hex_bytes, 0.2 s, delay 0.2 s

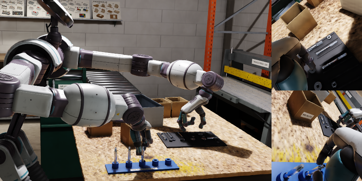R 54 548 1350, 19 98 2, 34 -8 94, 7, tips 24 39 133, 27 77 135, 9 55 90. L 301 548 1688, 17 99 3, 97 -17 18, 42, tips 22 -15 147, 22 -101 148, 9 -55 93. Base. Camera 615, 1 21 98, 100 -4 0

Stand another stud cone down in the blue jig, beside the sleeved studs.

7E080F75F800800800F1E800800800800800800800800800800800800800800800A62800800800800800800800800800800800800
